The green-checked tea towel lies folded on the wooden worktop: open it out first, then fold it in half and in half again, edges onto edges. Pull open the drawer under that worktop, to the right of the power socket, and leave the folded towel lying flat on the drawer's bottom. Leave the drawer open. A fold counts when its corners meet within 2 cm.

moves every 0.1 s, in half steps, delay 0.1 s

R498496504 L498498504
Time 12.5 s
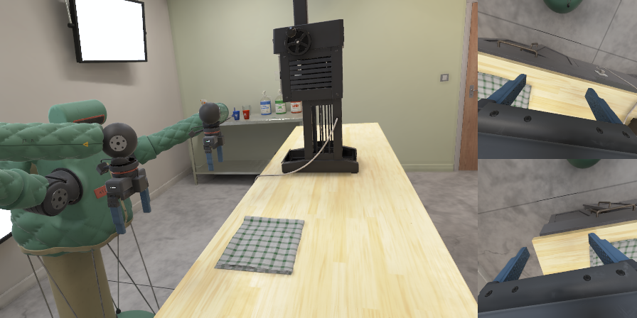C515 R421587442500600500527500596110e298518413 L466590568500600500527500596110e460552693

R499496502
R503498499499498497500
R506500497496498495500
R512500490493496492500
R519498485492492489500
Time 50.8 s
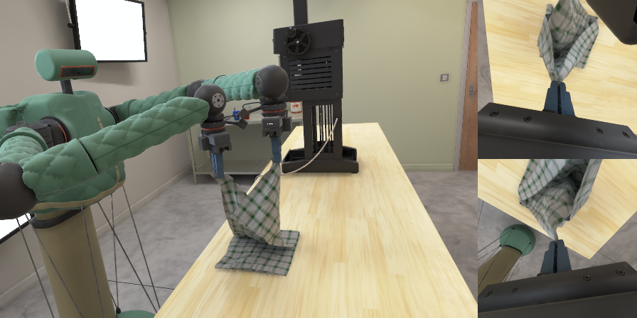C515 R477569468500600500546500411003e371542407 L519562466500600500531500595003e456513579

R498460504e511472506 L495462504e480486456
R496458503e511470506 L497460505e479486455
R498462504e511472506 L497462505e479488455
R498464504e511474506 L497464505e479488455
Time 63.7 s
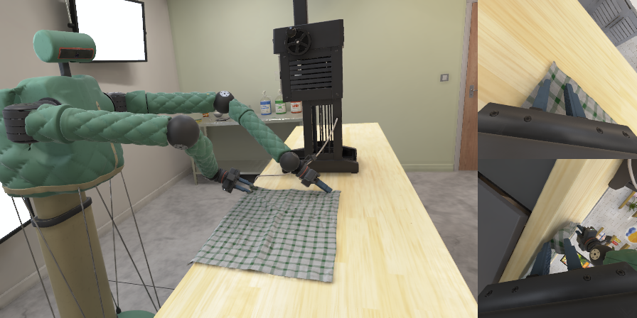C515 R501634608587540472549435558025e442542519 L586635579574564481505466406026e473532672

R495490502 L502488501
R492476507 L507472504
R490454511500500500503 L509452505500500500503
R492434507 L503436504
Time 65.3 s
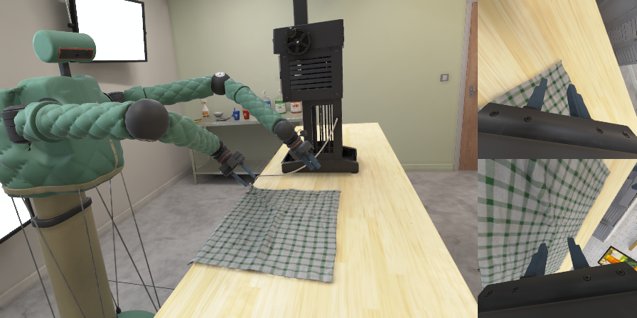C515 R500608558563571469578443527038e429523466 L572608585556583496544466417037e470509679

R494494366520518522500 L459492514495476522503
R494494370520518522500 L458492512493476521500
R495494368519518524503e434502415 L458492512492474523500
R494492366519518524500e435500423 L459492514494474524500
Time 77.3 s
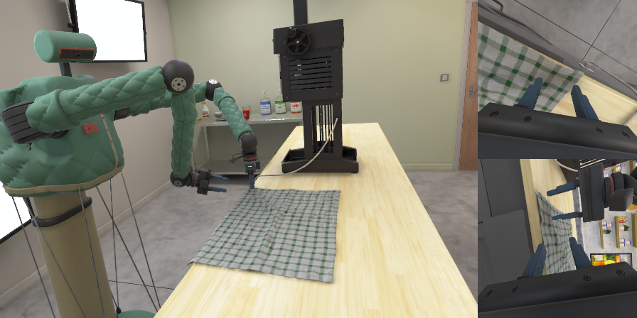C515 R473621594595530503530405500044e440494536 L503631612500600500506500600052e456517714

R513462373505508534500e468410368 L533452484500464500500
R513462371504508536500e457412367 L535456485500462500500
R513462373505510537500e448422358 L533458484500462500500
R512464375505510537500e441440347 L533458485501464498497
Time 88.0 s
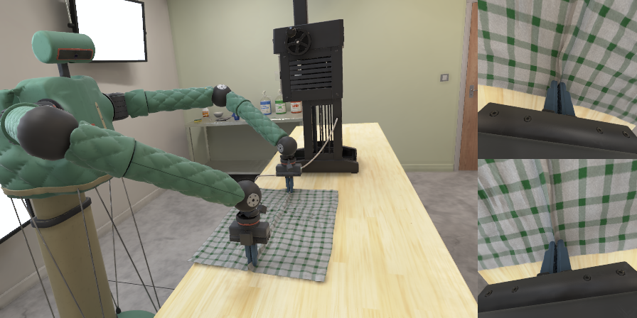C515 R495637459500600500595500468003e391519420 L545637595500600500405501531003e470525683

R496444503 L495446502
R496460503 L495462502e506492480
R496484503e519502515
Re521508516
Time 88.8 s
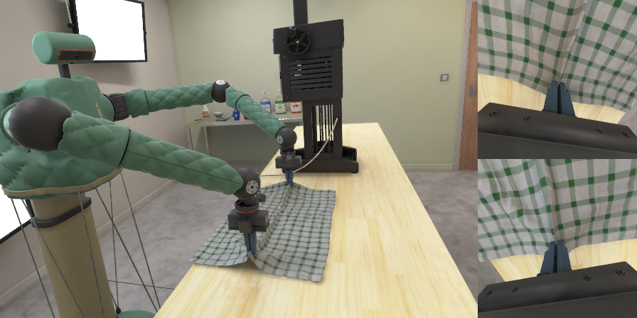C515 R495629460500600500595500468003e389513418 L545629595500600500405500531003e469519685

R496496507 L496494503
hold
hold
hold
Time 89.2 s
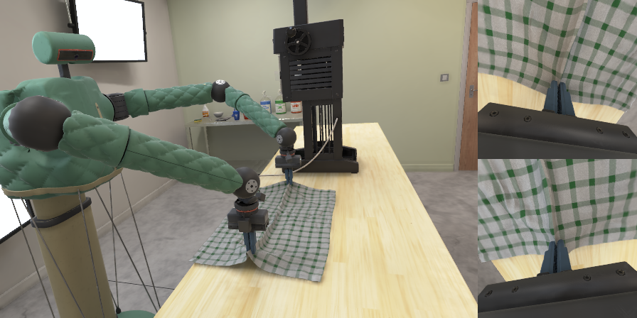C515 R495628460500600500595500468003e389513419 L545628595500600500405501531003e469519685

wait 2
R497496501
R497494501
R486466488 L482468491
R470428471 L463428476
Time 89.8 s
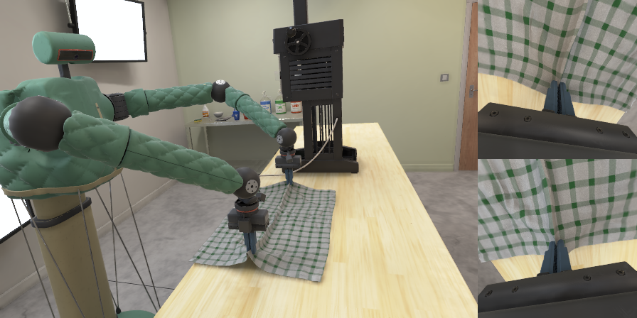C515 R495628460500600500595500468003e389513419 L545628595500600500405501531003e469519685

R461400459 L450398467e500454491
R456394454 L444392464
R456394454 L447392463
R460400456e457470482 L451402465e502462483
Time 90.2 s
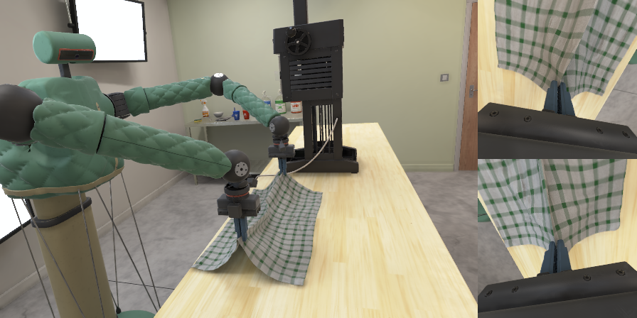C515 R488611453501600500595500469003e377505412 L536611589501600499405501531003e467508688

R459404462e459468483 L449404469e499460484
R453410469e457472484 L443410475e496460491
R438424485e448482482 L430426490e493468505
R422438502e443488479 L416440505e487474520
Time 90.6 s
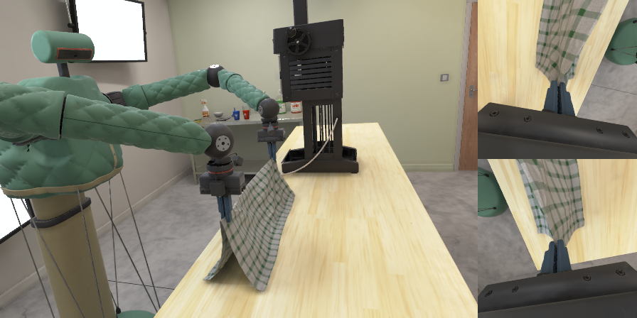C515 R479592444500600500595500469003e363498406 L525591582501600500405501531003e465498690

R404456519e439494479 L400456522e484484535
R391470531e435500477 L392470534e478486542
R387478538e434506479 L388480541e476492546
R391482540e437510483 L391482540e477494544
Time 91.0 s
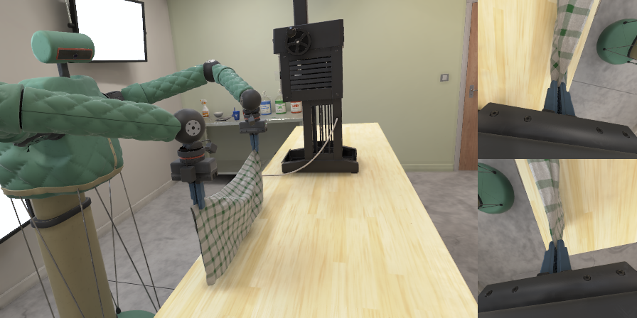C515 R461582447501600500595499469003e345495400 L506582585501600500405501531003e460491699

R402494536 L400494535e481500535
R419508530e457538484 L416510530
R445534519e481548488 L446536521501500503500
R476560508e509536496 L477560510
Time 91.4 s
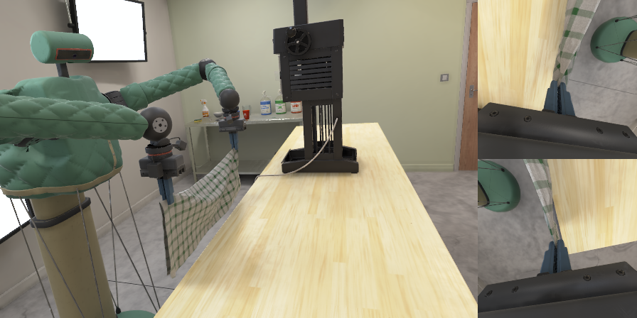C515 R440581454501600500595499469003e330500395 L485581592501600499405501531003e454490710

R510572498503500504500e545518505 L510574498502500505500
R535572494503500506500e566508512 L533576493503500508500
R552566487504500509500e584506517 L553568485503500508500
R561562482503500511500 L563564483503500511500
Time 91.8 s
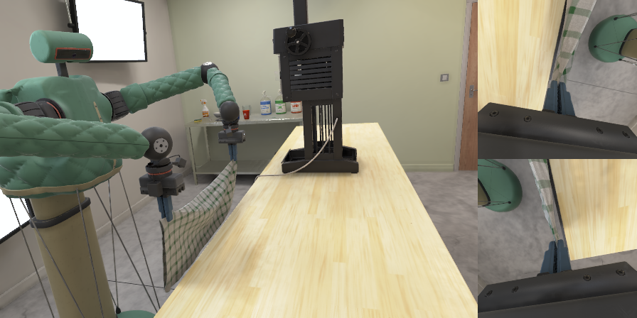C515 R440595453498600501595502469003e334505395 L485595591498600501405497531003e457496707

R564554482503500511500 L565554480503500511500
R565558480503500511500 L564560482503500511500
R565558480503500511500 L565558480503500511500
R568558479503500511500e607526538 L567560481503500511500e535552421
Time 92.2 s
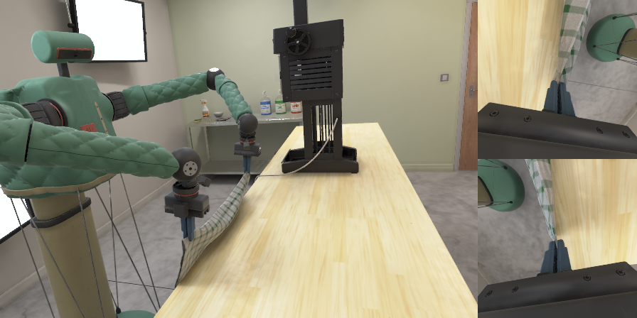C515 R454609449489599504594512469003e350508399 L499608587489599504406489531003e464504696

R568558479502500510500 L567560481503500511500e533550416
R568556479502500510500 L567558481503500511500
R564554482502500510500 L564554482503500508500
R559550482503500508500 L561550482503500508500
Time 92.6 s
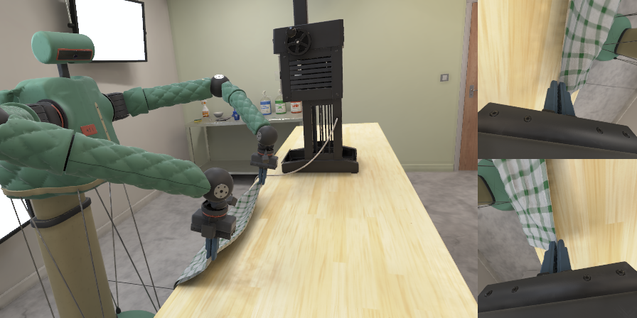C515 R469622444481598507593520469003e368513406 L514621582480598506407479530003e470514682

R550540486502500505500 L551542484502500505500
R543532487501500503500 L543534487
R538526488 L537526490500500500500e511538436
R532522490 L534522491
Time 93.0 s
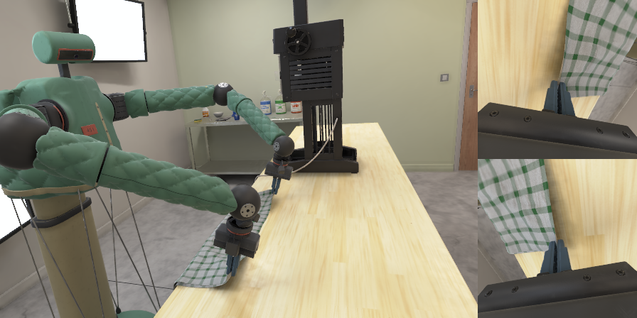C515 R481632440475597509592526470003e381521413 L526632578475597508408474530003e473523671

R525514495 L525516495
L509510500
hold
hold
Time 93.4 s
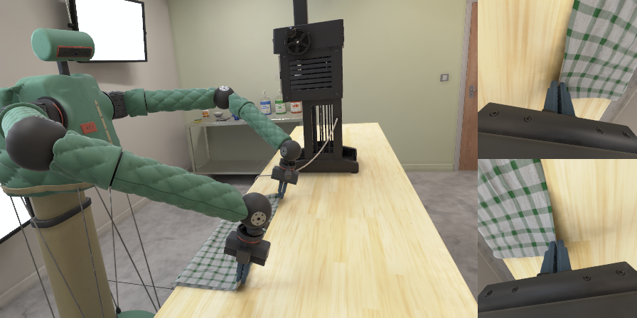C515 R486636439476597509592526470003e386523416 L531636577475596508408474530003e474526665

hold
hold
hold
hold
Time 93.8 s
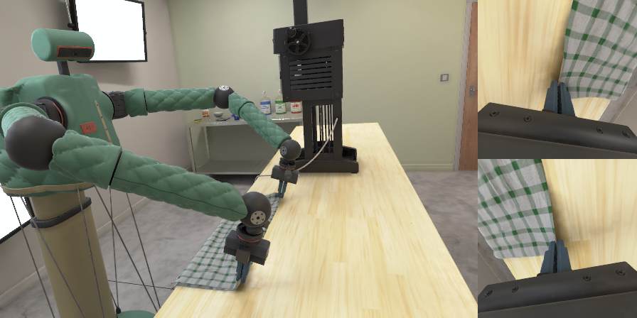C515 R486635439476597508592525470003e386523416 L531635577475597508408474530003e474526665

L498498504
L498498504
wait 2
R506496497 L508498502
R515496492 L520498501
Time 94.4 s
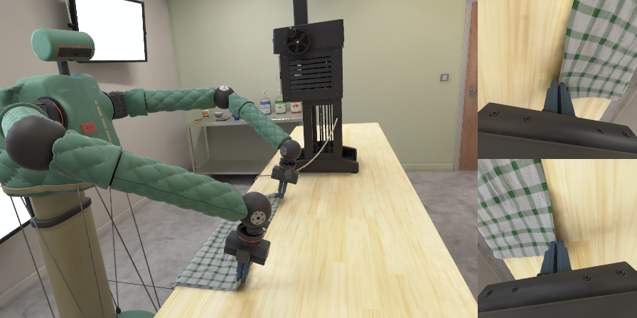C515 R486636439476597508592526470003e386523416 L531635577475597508408474530003e474526665

R522498489 L525498500
R521498491 L523498499
R512496495 L512498499
hold
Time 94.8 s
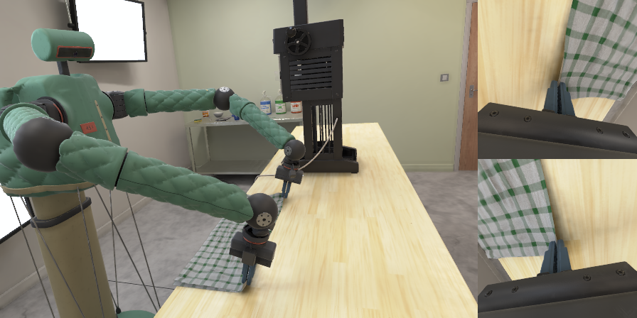C515 R490636436476597509592526469003e389524418 L536636576475597508408474530003e474528662

L498496504
hold
hold
hold
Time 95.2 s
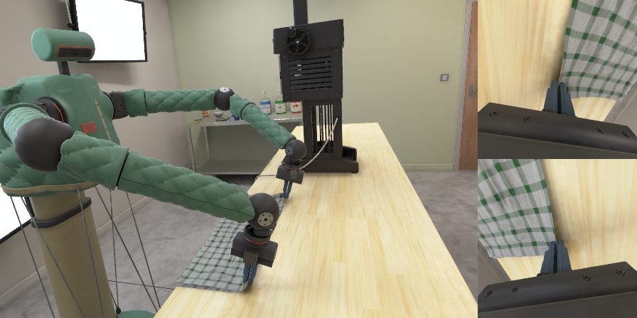C515 R490636436476597508592525470003e389524418 L536635576475597508408474530003e474528662

R501498503
hold
hold
hold
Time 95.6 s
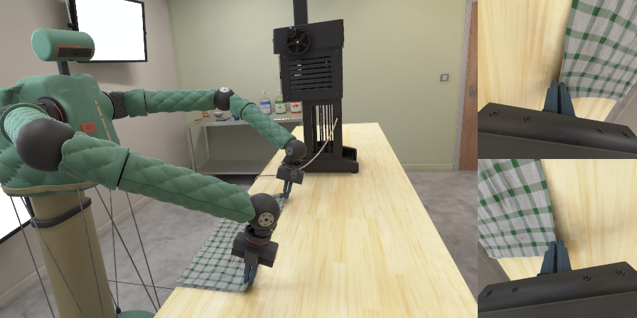C515 R491636436476597508592526470003e389524419 L536636576475597508408474530003e474528662

R499496502500500500517 L499496502500500500517
R502496501 L502496501
R504496502 L504498502
R504496500 L506498501
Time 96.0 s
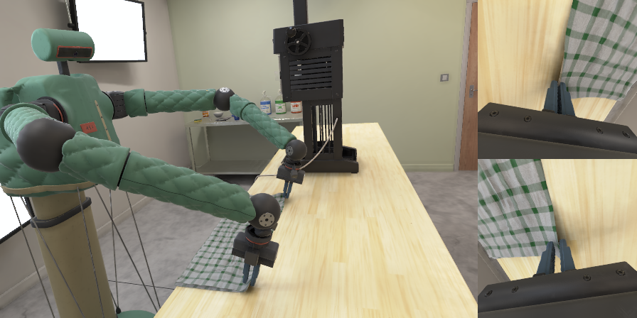C515 R491636436476597509592526470019e390524419 L537635576475597508408474530003e475528661

R518494496 L518494496
R531488492 L531488492499500497518
R532476490 L531478492498506495500
R523460494498500499506 L520464492496514491504e502494470
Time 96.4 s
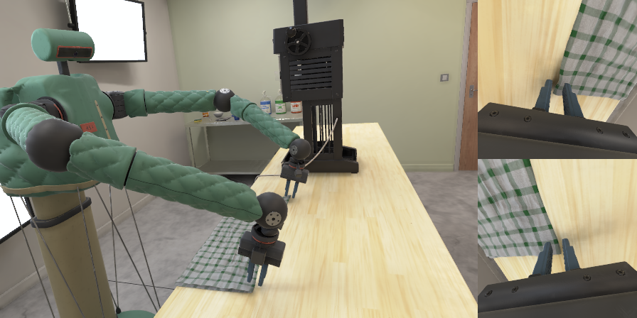C515 R496635434476597509592526470020e393525421 L542634575476597508408475530021e475529658

R505432498 L501438498492524485500e500466504
R490410506498498499510 L483418502489532478505e497454535
R482402518501494498500 L469410504486540475500
R481410531501486498504 L459418501488548476504
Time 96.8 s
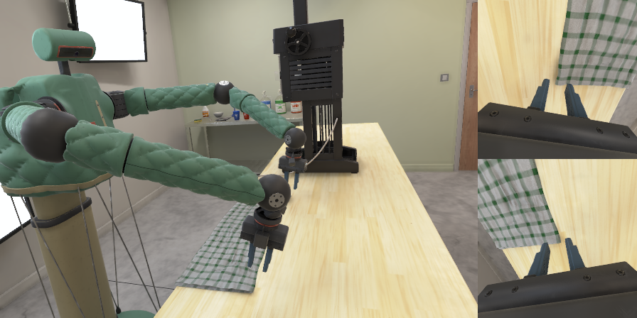C515 R497621434476597508592525471030e391519420 L542622573490599505413489549030e474520664

R490436549501472494500e512476511 L451438494494556477500e492460528
R499462570503456490503 L442458485498562478504e493466517
R505482589504444488500 L432474480502568479500e496474507
R509492599503436486504 L425482479504570480505e497484505
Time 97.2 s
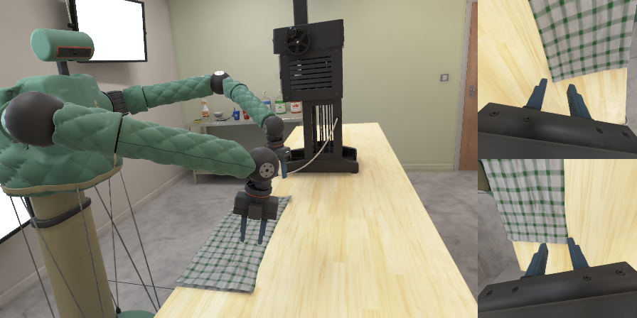C515 R495609445480598504598520493037e388511418 L531610572508600501440504580038e471508676

R508494608504432484500 L420484476506572480500e498484499
R505494607504432484503 L421484479506570480504e498486499
R506494609504432484500 L418482475507572479500e499482493
R506496605506434485500 L418486475508572477503
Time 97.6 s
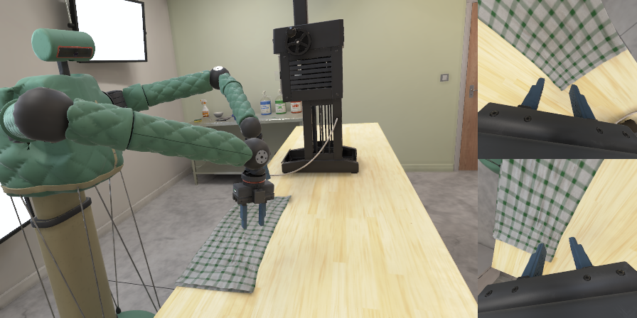C515 R498609467491600499591509541044e391509420 L515607566523597497489505599047e470502679

R508498592505442487500 L421490474513568475500
R508502579503452490500 L420500471517564473500e507486461
R508504563503462495500 L419504469522558466500e511480440
R507506551502470496500 L416510467525556461503e513482423
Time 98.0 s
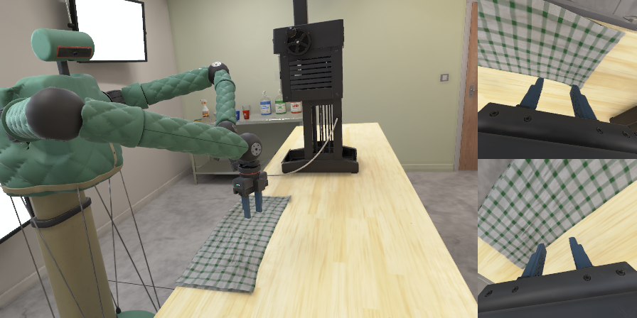C515 R499609485499600500568500573044e395510424 L498606560539592492537493593050e469496677

R506508539501478498500 L416514467527552458500e517512421
R505508537500480500500 L416516467528552456500e519534422
R507506538500480500500 L416516467530552455500e520550420
R509504539500480500500 L416516467530552455500e518558419
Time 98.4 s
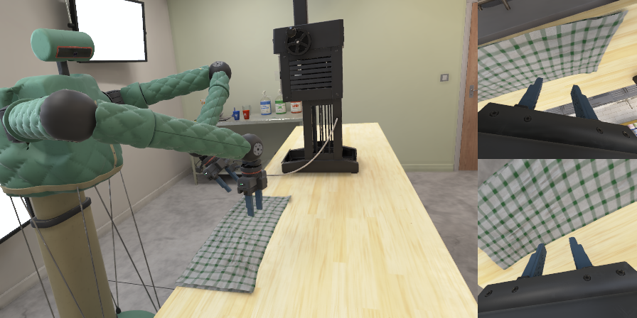C515 R501612494500600501554499584044e400511428 L481610553562578490561460568053e472496663

R507506538500480500500 L417516465529550454500e514576422
R506508535500482500500 L419520464527546453503e512584425
R506510532500484500500 L426530461527540453500e509604423
R504510527500486500500 L437538460524532454500e501588403
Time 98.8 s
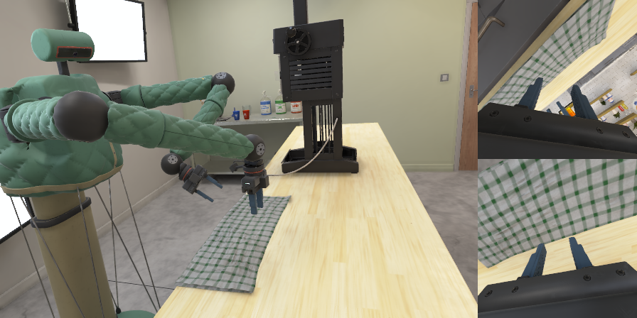C515 R503614501500600501542499591044e404513432 L464614545579557479561428534054e475509646

R503514524500490500500e518520518 L448548461522522455497e492568374
R501516519500492500500e524522524 L458556460520514454496e481570364
R502514517498494499500 L462560457519510451500e478600391
R501514519498494499500 L463560463517510455500e474630434
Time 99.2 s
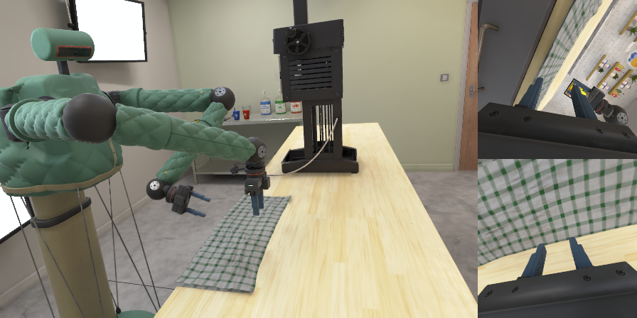C515 R504617505500600501535499594044e407515435 L454625535591532473536408513052e474525622

R502508517500496500500 L472544476511506465500e481606472
R501502514500496500500 L482528486508504477500e486566484
R500502509 L487518491507504483500
R499502506500498500500 L486516488506504485497
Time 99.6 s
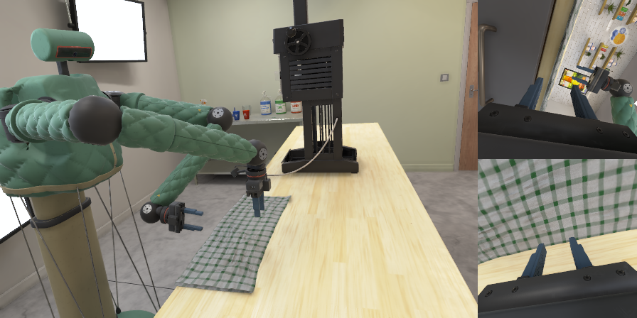C515 R505619508500600501532499595044e410516437 L450634530595513471515401504052e469546611

R497504505500498500500 L483520484505504487497e488542489
R497504505 L483520484505504487497e490598558
R499502506 L491512495504502488500e491602581
L499504506e493562555
